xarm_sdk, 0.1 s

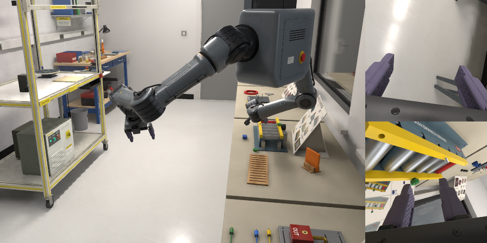R 334 -590 999, 12 -79 -60, 98 -2 22, 40. L 529 214 1070, 19 -50 -85, -80 -58 16, 94. Base. Camera -636 1269 1657, 62 -72 -31, -76 -65 0
right.set_servo_cartesian([333.7, -590.4, 998.6, 159.9, 50.6, 73.0])
right.set_gripper_position(361)
left.set_servo_cartesian([529.2, 213.8, 1070.0, 169.1, -30.3, -48.3])
left.set_gripper_position(850)
base.move(0.0, 0.0, 0.0)

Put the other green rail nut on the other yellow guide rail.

right.set_servo_cartesian([313.7, -515.5, 971.2, 170.7, 49.0, 94.7])
left.set_servo_cartesian([529.1, 213.7, 1070.1, 169.1, -30.3, -48.3])
